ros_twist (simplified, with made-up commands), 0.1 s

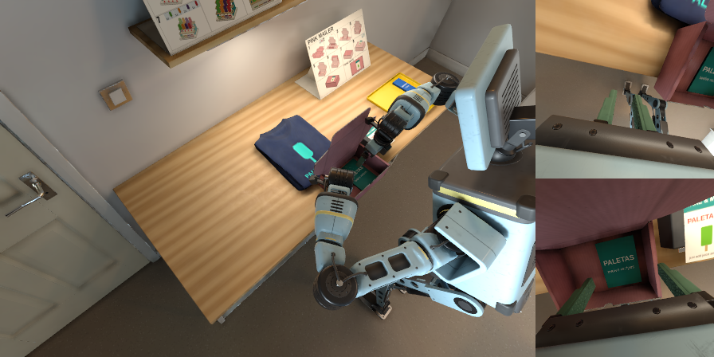R 437 13 124, 15 0 -99, 1 -100 0, 110. L 375 305 133, -1 -8 -100, 0 -100 8, 28. Base. Camera 168 800 1090, 40 -36 -84, -67 -74 0

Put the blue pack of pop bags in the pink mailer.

right_twist: {linear: {x: -0.045, y: -0.274, z: 0.015}, angular: {x: 0.02, y: -0.12, z: 0.01}}
right_gripper: {position: 0.110}
left_twist: {linear: {x: 0.000, y: 0.000, z: 0.000}, angular: {x: 0.00, y: 0.00, z: 0.00}}
left_gripper: {position: 0.028}
cmd_vel: {linear: {x: 0.000, y: 0.000}, angular: {z: 0.00}}
